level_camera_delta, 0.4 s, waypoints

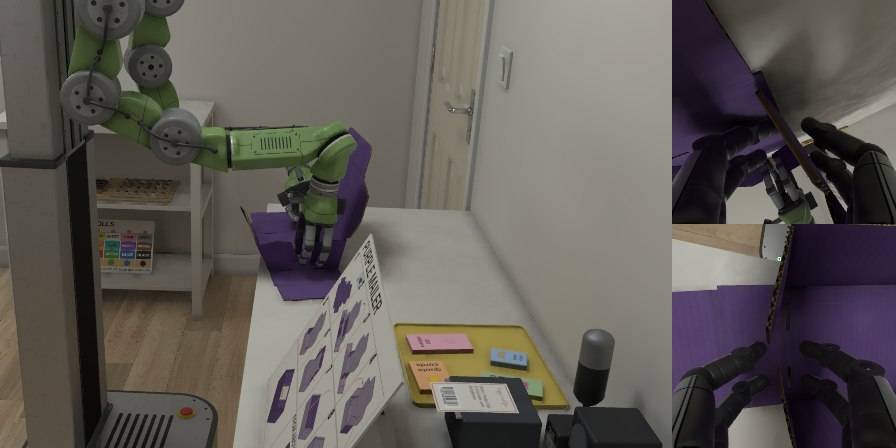R -23 648 1568, -15 98 9, -21 -12 97, 30, tips 19 -23 146, 18 22 146, -18 24 146, -18 -23 146. L -17 660 1803, 29 57 -77, 93 -35 9, 17, tips 19 23 147, 18 -10 142, -18 -25 146, -18 35 147. Base. Camera 689, 2 34 94, 100 -5 0

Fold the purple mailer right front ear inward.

R488502496500502501504t500498500i500502501m500501501r500499501 L494511498500500500483t500475489i500522489m500535484r500463486 B500500500
